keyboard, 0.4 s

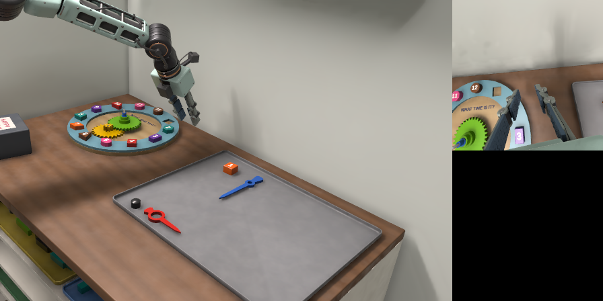R -69 554 1262, 26 87 42, 84 0 -54, 39. Base. Camera 639, 4 46 89, 100 -8 0

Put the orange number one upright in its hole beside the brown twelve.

> d58 f3 s79 e2
